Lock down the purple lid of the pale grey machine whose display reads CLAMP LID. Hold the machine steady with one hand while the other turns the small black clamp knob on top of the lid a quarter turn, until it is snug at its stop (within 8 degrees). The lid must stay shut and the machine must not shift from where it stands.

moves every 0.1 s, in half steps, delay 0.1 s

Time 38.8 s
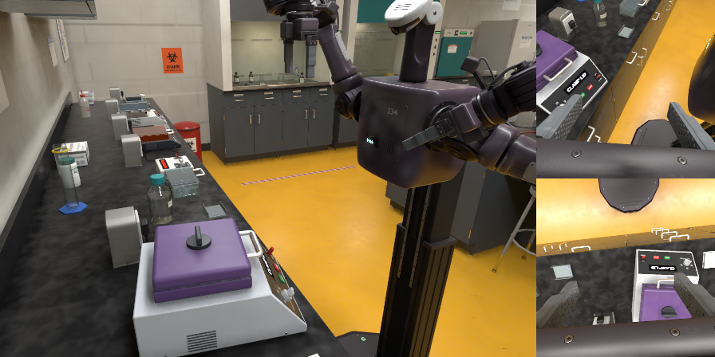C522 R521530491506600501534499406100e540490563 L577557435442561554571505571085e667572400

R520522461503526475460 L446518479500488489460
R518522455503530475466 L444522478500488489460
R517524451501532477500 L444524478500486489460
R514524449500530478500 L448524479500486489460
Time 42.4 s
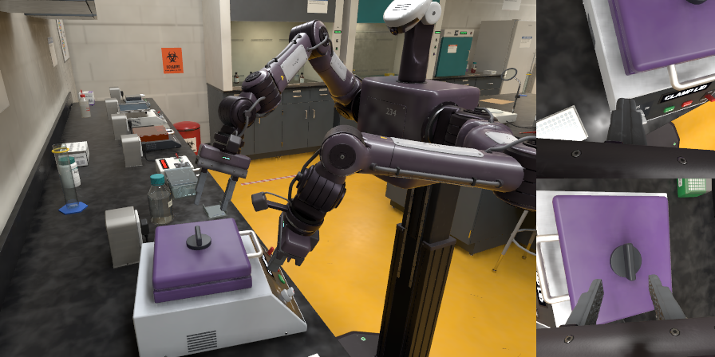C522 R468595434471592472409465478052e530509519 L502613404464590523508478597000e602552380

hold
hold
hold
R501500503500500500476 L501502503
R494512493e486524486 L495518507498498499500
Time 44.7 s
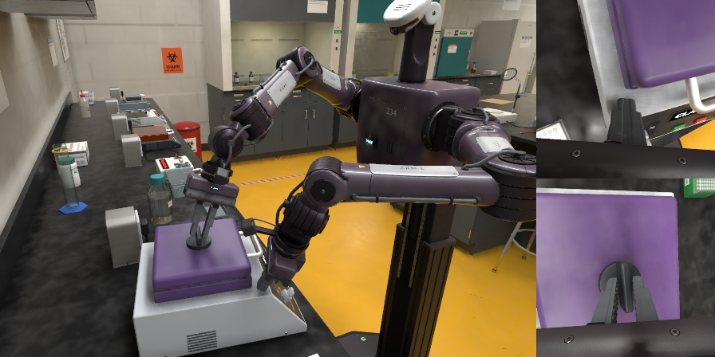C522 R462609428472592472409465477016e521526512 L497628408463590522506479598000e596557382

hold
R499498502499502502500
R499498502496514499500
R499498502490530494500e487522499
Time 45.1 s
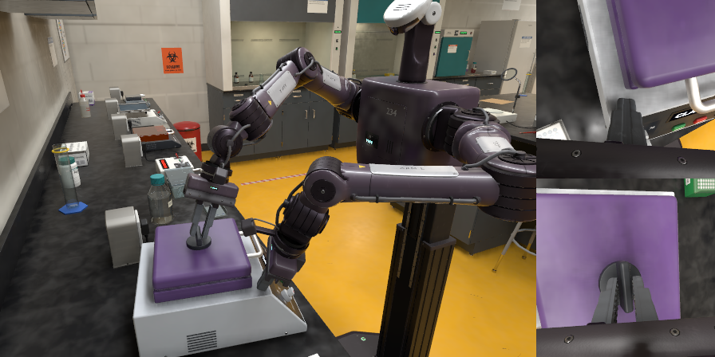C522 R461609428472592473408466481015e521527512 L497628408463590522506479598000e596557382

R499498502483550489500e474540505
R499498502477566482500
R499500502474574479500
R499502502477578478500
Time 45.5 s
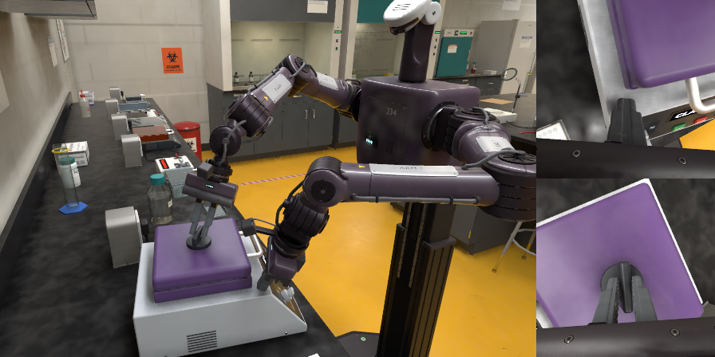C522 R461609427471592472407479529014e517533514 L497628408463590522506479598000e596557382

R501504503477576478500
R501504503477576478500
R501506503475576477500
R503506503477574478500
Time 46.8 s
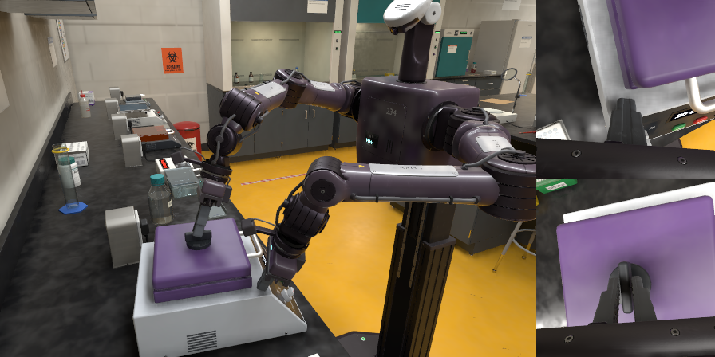C522 R461609428471592474478520595014e514541513 L497628408463590521505479598000e596557382

hold
hold
hold
R502498505498502499500
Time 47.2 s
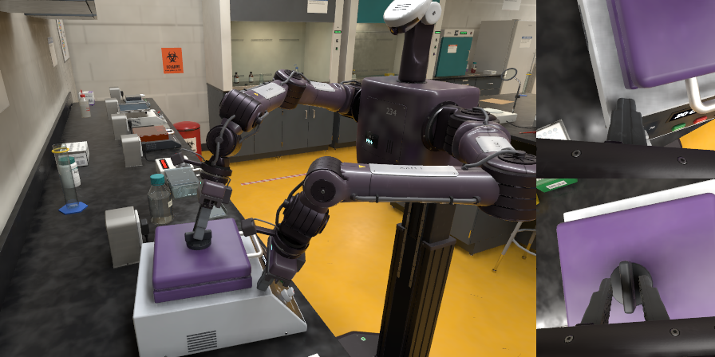C522 R461609427472592473479521595032e514541513 L497628408463590522506479598000e596557382

hold
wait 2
R503500503
hold
hold
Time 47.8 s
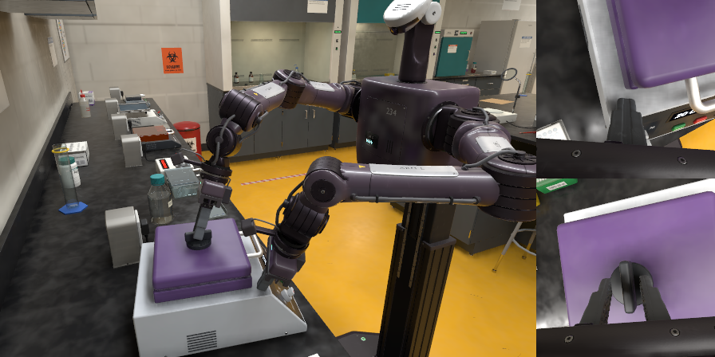C522 R461609427472592473480522595032e514541514 L497628408463590522506479598000e596557382

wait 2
R509482510497500501540 L512486498501500503540
R517458517496500505540 L523462492502500505540
R526432527493500508540 L537428482505500509540
R535418535490500509540 L549412479506500511540
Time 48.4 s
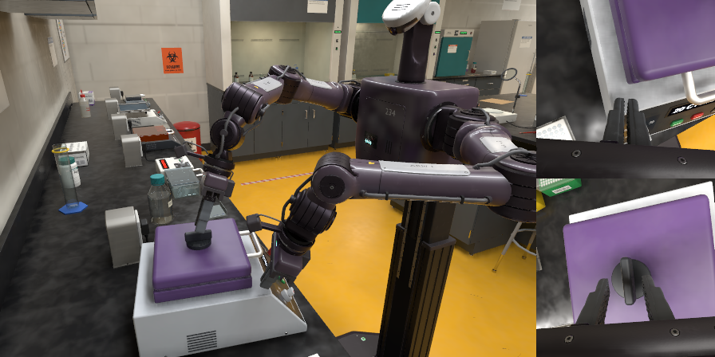C522 R463604429469591471479524595044e512538518 L500623406461589523506478597011e600557381

R538424541490500509540 L553418476506500511540
R535438535493500508540 L550436477505500509540
R523460524496500505529 L536458480504500506540
R511480515497500503500 L520476487503500503540
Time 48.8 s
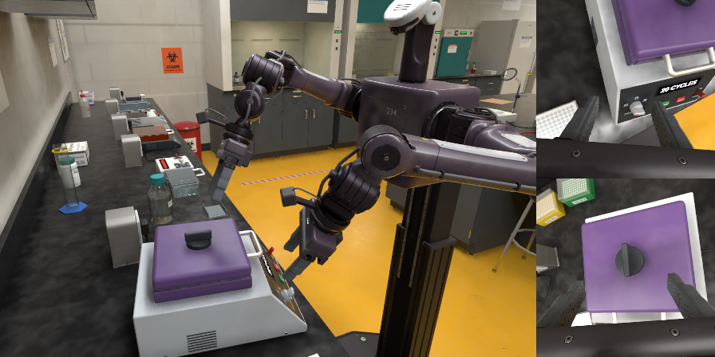C522 R471587437463586465477528593109e507529534 L512606400454584527508474596075e618554379

R505492509 L509490495502500501535
hold
hold
hold
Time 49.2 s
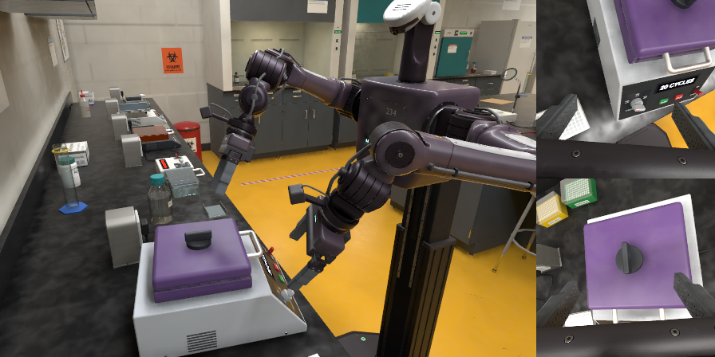C522 R471587437462585464477529593109e507528536 L512605399453584528508473596110e619554379

hold
hold
hold
hold
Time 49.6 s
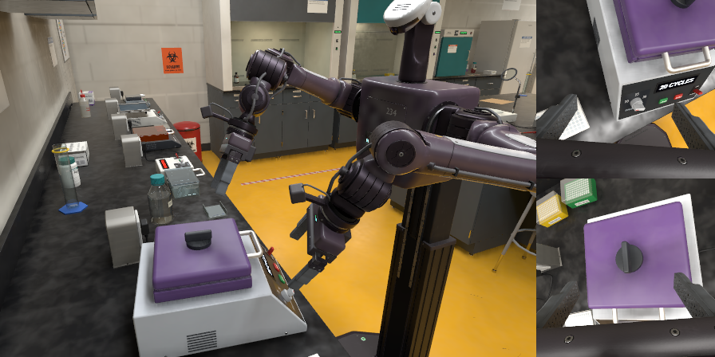C522 R472586437462585464477529593109e507528536 L513605399453584528508473596110e619554379

L503498503
L503498503
hold
hold
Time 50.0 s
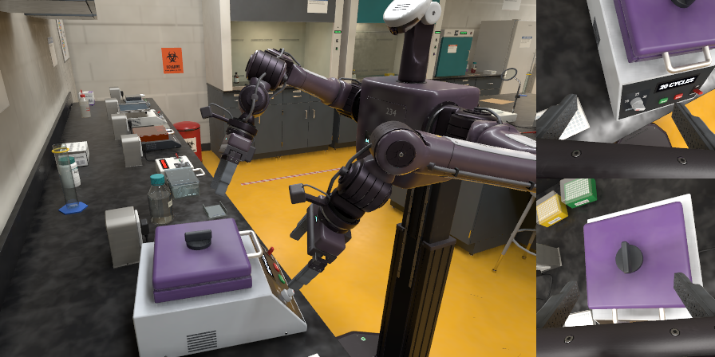C522 R472586437463585464477529593109e507528536 L513605399453584528508473596110e620554379

R501498503
hold
hold
hold
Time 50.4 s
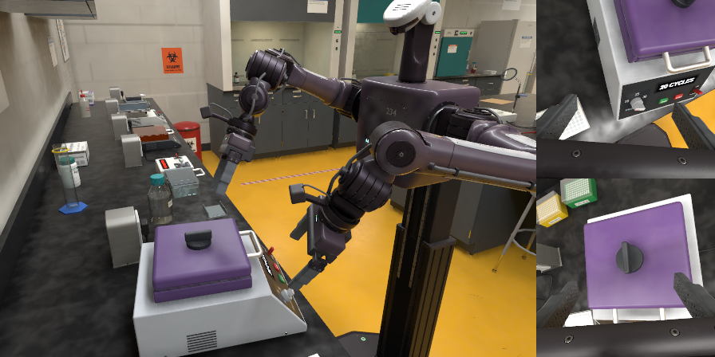C522 R471586437463585464477529593109e507528536 L513605399453584528508473596110e620554379

done
